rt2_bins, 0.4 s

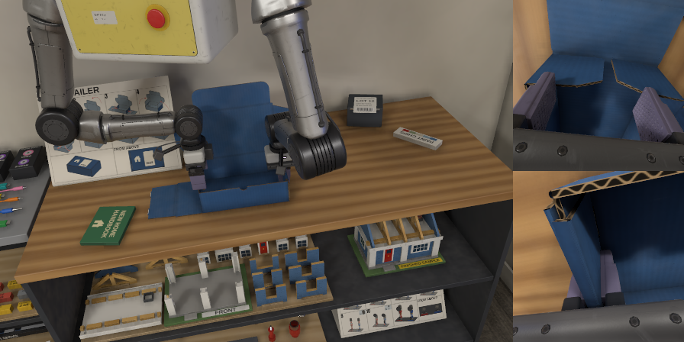R 229 -182 34, 0 0 -100, -39 92 0, 9. L 127 37 86, -1 0 -100, 94 35 -1, 88. Base. Camera -807 -489 824, 77 29 -58, 29 -95 -9

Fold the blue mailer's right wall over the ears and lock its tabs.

0 127 129 119 128 128 128 232 128 128 128 128 128 128 16 128 128 128
